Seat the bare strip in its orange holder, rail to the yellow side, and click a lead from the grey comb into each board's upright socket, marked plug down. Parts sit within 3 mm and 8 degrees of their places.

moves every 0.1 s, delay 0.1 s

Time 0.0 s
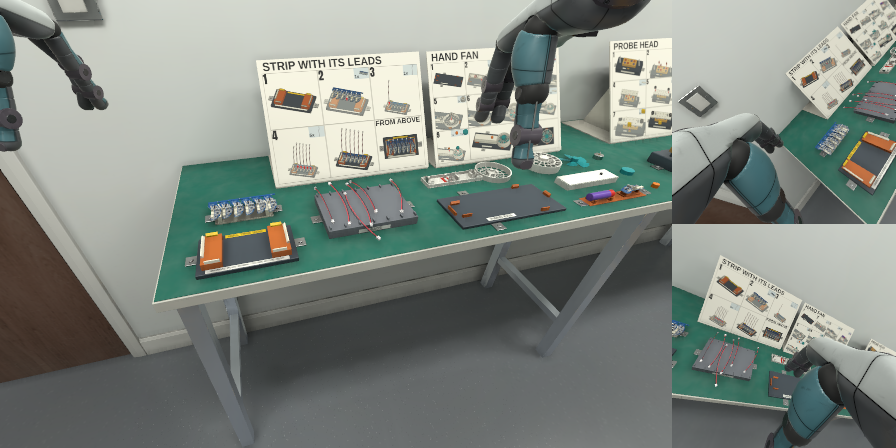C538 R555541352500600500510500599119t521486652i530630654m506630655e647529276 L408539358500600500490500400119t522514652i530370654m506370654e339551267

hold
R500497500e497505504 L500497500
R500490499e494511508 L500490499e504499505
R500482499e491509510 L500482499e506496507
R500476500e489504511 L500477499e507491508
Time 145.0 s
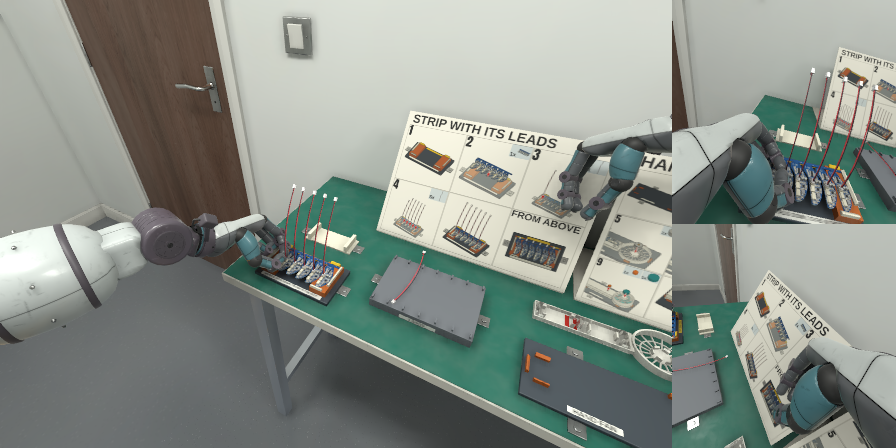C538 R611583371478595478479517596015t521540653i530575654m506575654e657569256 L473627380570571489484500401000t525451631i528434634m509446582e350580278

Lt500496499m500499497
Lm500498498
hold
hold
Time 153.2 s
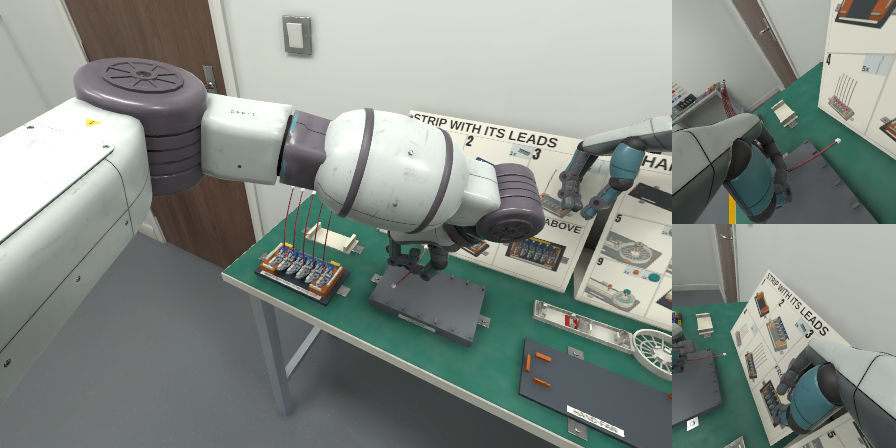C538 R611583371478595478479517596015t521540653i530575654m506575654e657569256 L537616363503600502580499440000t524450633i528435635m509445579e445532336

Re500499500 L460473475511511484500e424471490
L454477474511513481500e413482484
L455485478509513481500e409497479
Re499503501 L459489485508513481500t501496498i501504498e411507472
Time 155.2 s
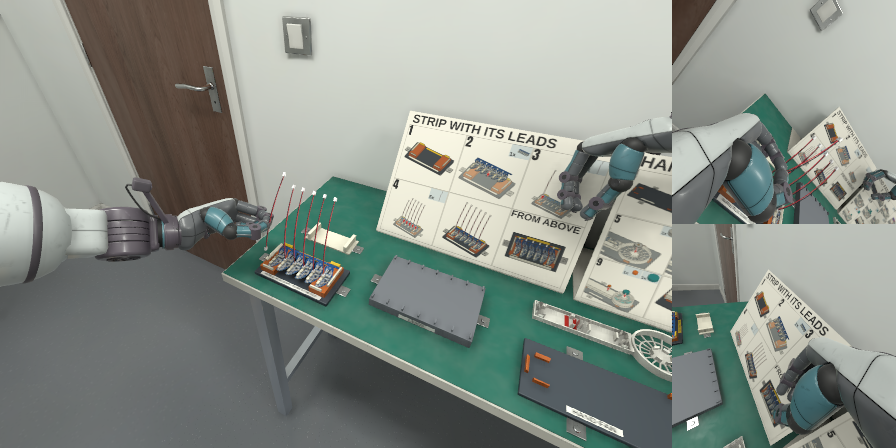C538 R611584371478595478479517596015t521540653i530575654m506575654e657569256 L469602380597510477480472406000t524450633i528435634m509445584e353537292

L506516516498502492500
L502512505
L500504501500499498500
hold
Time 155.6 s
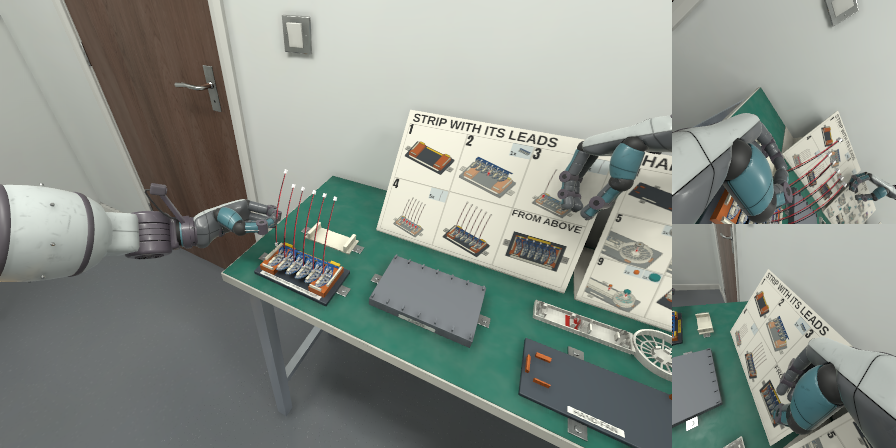C538 R611583371478595478479517596015t521540653i530575654m506575654e657568256 L470607386596499473474472408000t524450633i528435634m509445584e357542297

hold
hold
hold
L499501496500499499500
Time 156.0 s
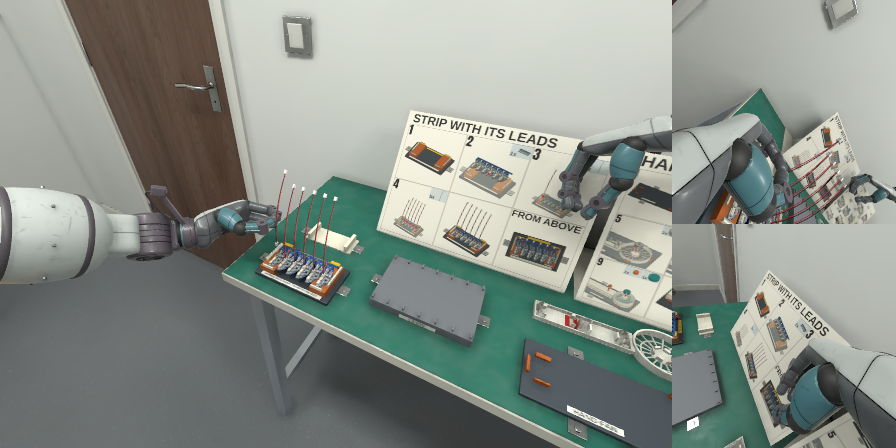C538 R611583371478595478479517596015t521540653i530575654m506575654e657568256 L470607386596499474474473407000t524450633i528435634m509445584e356542297

L498503492499499497500
L498506491499499497500
L499507492499500497500
L500507496500500498500
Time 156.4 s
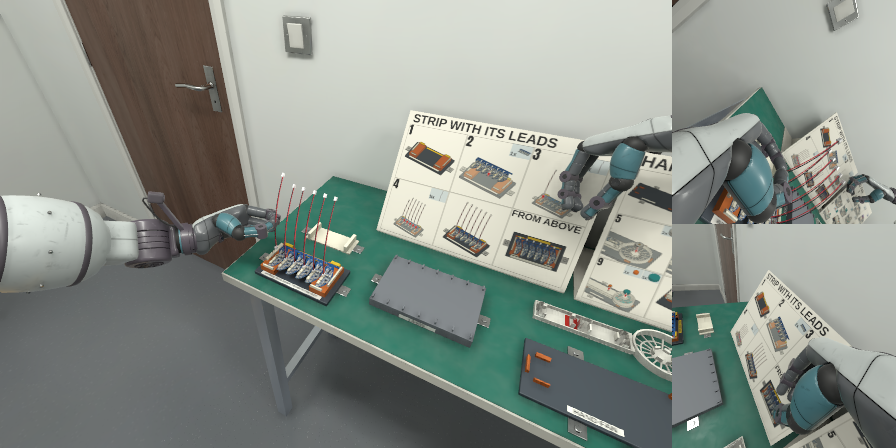C538 R611583371478595478479517596015t521540653i530575654m506575654e657569256 L470608383597496475475473407000t524450633i528435634m509445584e355546295

L500506499
L500504500500500499500
hold
hold
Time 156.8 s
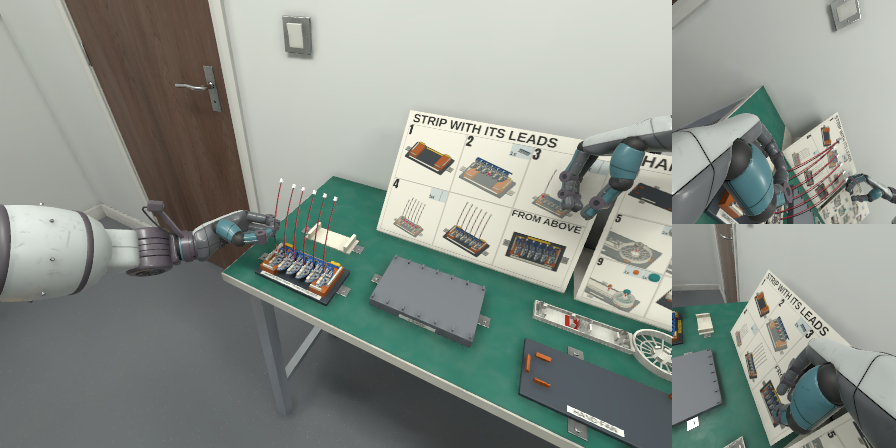C538 R611583371478595478479517596015t521540653i530575654m506575654e657569256 L470610383597494475474473407000t524450633i528435634m509445584e355547295

hold
hold
L499500499
hold
hold
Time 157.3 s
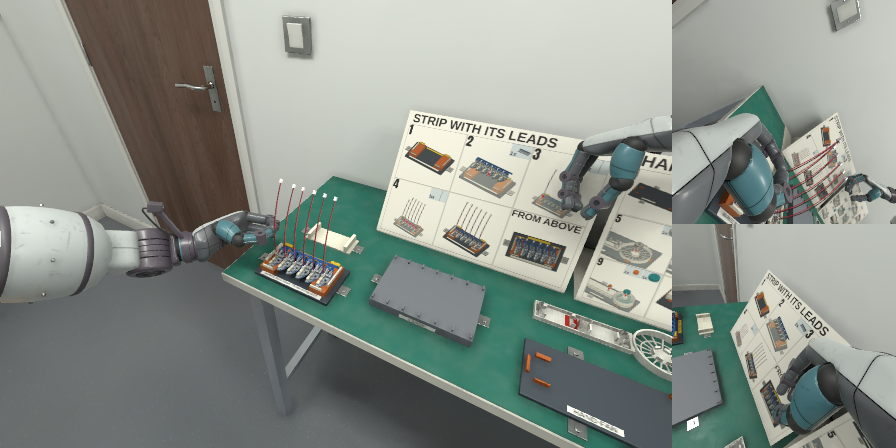C538 R611583371478595478479517596015t521540653i530575654m506575654e657569256 L470610382597494475474473407000t524450633i528435634m509445584e355547294

hold
L501501501
hold
L500501500
hold
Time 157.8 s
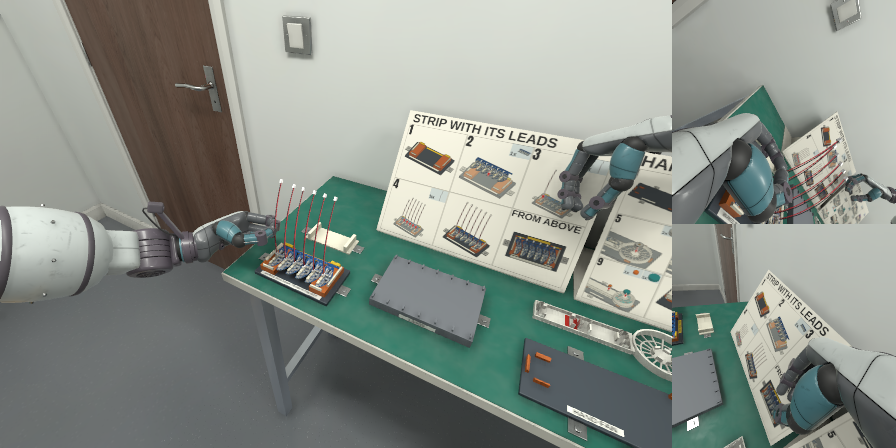C538 R611583371478595478479517596015t521540653i530575654m506575654e657569256 L470610383597494475474473407000t524450633i528435634m509445584e355547295

L500501500
hold
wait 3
L499500500
hold
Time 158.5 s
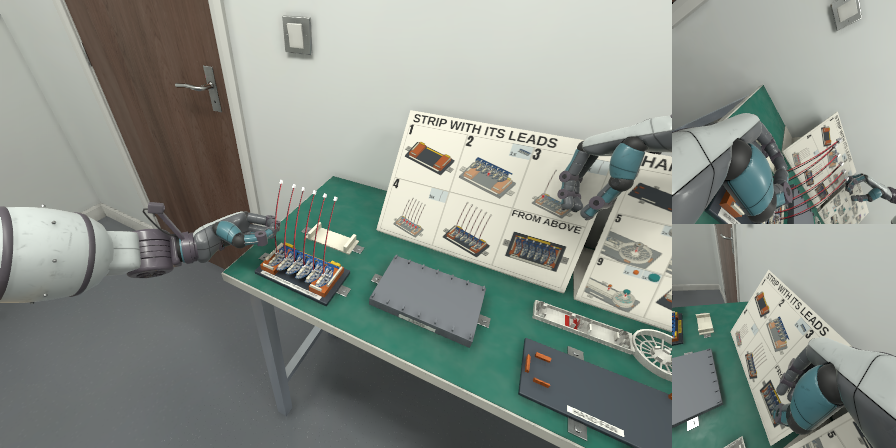C538 R611583371478595478479517596015t521540653i530575654m506575654e657569256 L470611383597494475474473407000t524450633i528435634m509445584e355548295

L500501500
L500502500
L500502500
L500502500
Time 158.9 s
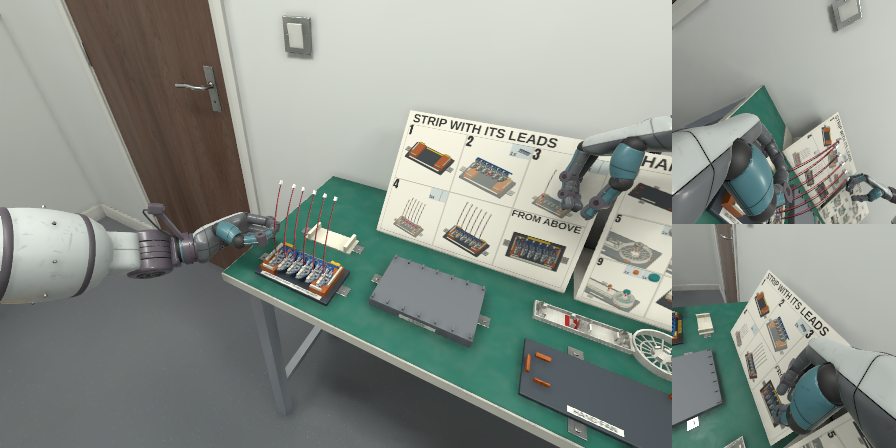C538 R611583371478595478479517596015t521540653i530575654m506575654e657569256 L470611383597494475474473407000t524450633i528435634m509445584e355548295

L500502500
hold
hold
L500501500t500498499i500501500m500500503
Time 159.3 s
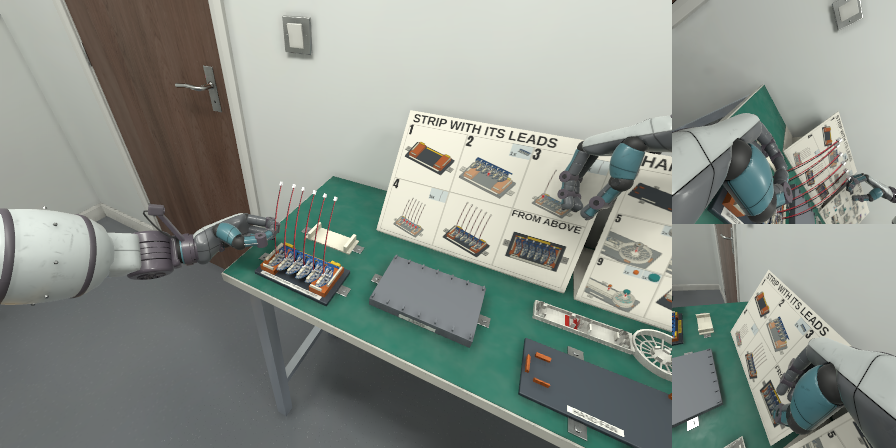C538 R611583371478595478479517596015t521540653i530575654m506575654e657569256 L470612383597494475474473407000t524450633i528435634m509445584e355548295

Lt499500500i500499501m500501504
L500502500t500503501i500496501m500500506
L500501500500500501500t500506500i499493500m500501504
L500499500501500503500t500509500i499491500m500499504
